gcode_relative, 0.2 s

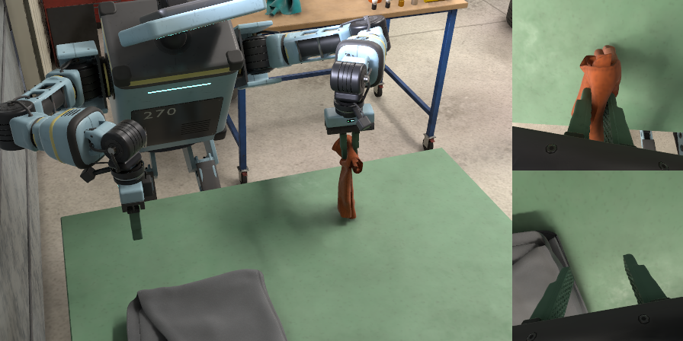R 598 -194 164, 9 -1 -100, -99 6 -9, 61. L 522 344 194, 2 9 -100, -24 -97 -9, 14. Base. Camera 1702 -267 1091, -77 24 -59, 30 95 0

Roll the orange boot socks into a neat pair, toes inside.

T2 G91 G1 X4.1 Y17.8 Z4.2 A1.4 B-0.5 C0.0 S9.4
